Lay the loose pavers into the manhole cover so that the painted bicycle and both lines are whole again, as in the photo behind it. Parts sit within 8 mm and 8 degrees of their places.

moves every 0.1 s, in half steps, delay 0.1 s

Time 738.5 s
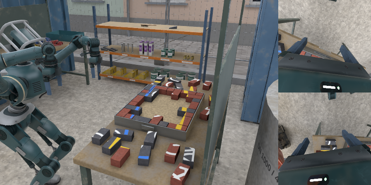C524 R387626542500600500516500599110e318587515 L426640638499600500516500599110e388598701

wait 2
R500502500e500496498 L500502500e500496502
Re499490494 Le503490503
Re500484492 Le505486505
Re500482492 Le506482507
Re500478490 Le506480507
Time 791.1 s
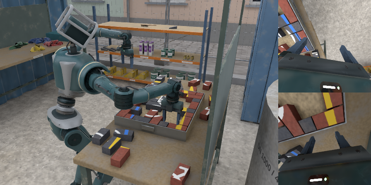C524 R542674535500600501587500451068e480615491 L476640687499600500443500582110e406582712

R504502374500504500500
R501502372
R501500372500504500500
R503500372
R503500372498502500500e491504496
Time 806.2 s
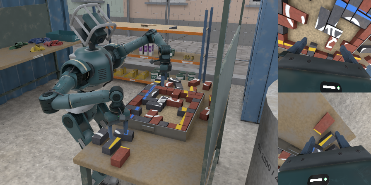C524 R473666492500600500419500441068e398620492 L539650620500600500522500598110e523586690

R501520496500416500500 L508558570500472500500e488526562
R501518496500414500500 L506548554500480500500e492526545
R501518496500414500500 L503528530e495514524
R501520496500414500500
R501520496502414500500
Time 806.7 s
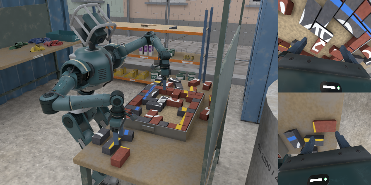C524 R473671491500600500484500401068e398621492 L541662634500600500503500600110e521592705

R501520496502414500500
R501520496500414500500
R501520496500414500500
R502520498500414500500
R502518498500416500500
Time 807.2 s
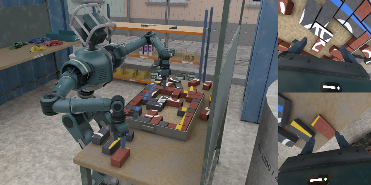C524 R473676489500600500559500419068e398622492 L541662634500600500503500600110e521592705

R500520500500428500500e502498500
R500522500500442500500e502496500
R500518500500466500500
R500512498
R500506500
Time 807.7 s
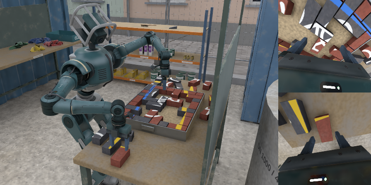C524 R474681489500600500591500458068e398623492 L541661634500600500503500600110e521592705

R500502500
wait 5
R502500498
hold
hold
hold
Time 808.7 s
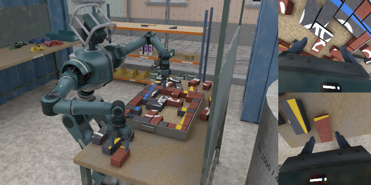C524 R474682489500600500591500458068e399623492 L541662634500600500503500600110e521592705

R503510503
R503522505
R503532503
R502534502
R500528500
R500520500
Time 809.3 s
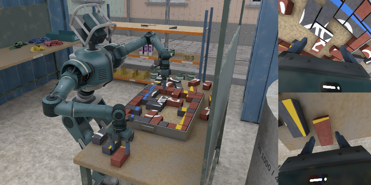C524 R474687490500600500591500458068e400624492 L541661634500600500503500600110e521592705

R500514500
R500508500
hold
R500500500
R500500500500502500473
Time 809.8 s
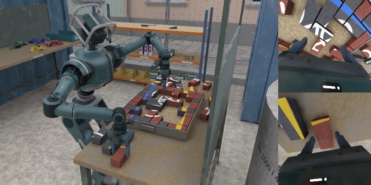C524 R474691490500600500591500458068e400625492 L541661634500600500503500600110e521592705

hold
R500500500500500500500
hold
hold
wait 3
R500464500
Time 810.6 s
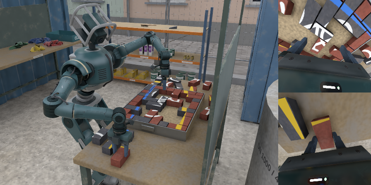C524 R474691490500600500590500457052e400625492 L541661634500600500503500600110e521592705

R503424503
R518392514500504498500
R534386531500510500500
R562412556500530500500
R583446577500552500500
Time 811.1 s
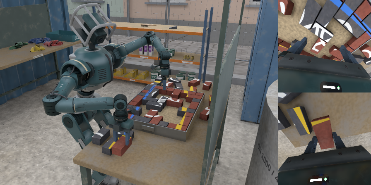C524 R477672493500600500589500454052e403622492 L541661634500600500503500600110e521592705

R594476589498564500500e605498509
R597488591498568498500e609500518
R597496593500568498500e611504528
R599498592500568498500e613500538
R599498592498570498500
